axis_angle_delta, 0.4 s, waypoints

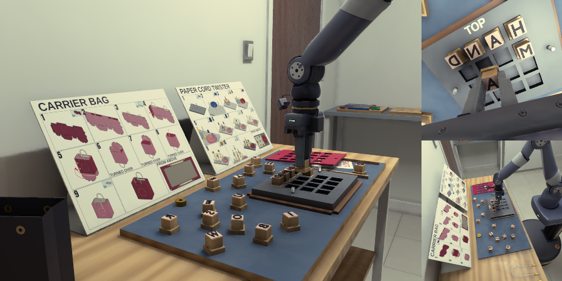R 457 -99 95, -1 1 -100, -17 -98 -1, 22. Base. Camera 154 784 337, 54 -82 -20, -84 -55 -1

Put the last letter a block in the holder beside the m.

position: 0.9 -2.8 -1.8; rotation: -0.03 0.00 1.00 9.9; gripper: 0.0
base: 0.0 0.0 0.0
